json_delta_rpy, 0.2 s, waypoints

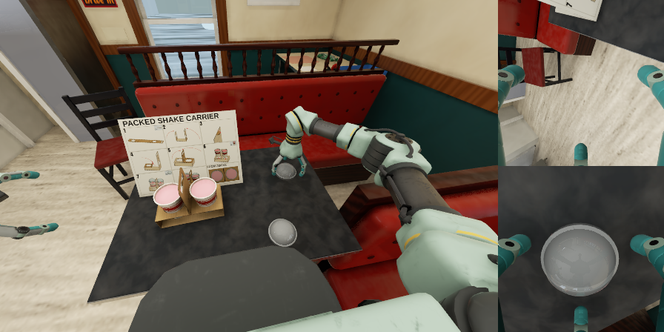R 595 -271 30, 0 0 -100, 30 -95 0, 118, tips 0 -67 146, 58 34 147, -58 34 147. L 389 460 230, 64 0 -77, -53 -72 -44, 132, tips 0 74 146, 64 -37 147, -64 -37 147. Base. Camera 105 -13 565, 70 -12 -71, -17 -99 0

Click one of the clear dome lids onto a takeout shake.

{"right": {"position": {"x": -1.0, "y": 0.0, "z": -16.3}, "rotation": {"roll": 0.0, "pitch": -0.1, "yaw": 0.0}, "grip": 0.80, "thumb": {"thumb_x": 0.0, "thumb_y": 2.0, "thumb_z": 0.0}, "index": {"index_x": -1.9, "index_y": -0.9, "index_z": 0.0}, "middle": {"middle_x": 2.7, "middle_y": -1.3, "middle_z": 0.0}}, "left": {"position": {"x": 0.1, "y": 0.4, "z": -0.1}, "thumb": {"thumb_x": 0.0, "thumb_y": -0.1, "thumb_z": 0.0}, "index": {"index_x": -0.5, "index_y": 0.5, "index_z": -0.1}, "middle": {"middle_x": -0.3, "middle_y": -0.1, "middle_z": -0.1}}, "base": {"forward": 0.1, "left": -0.2, "turn_left": 0.0}}
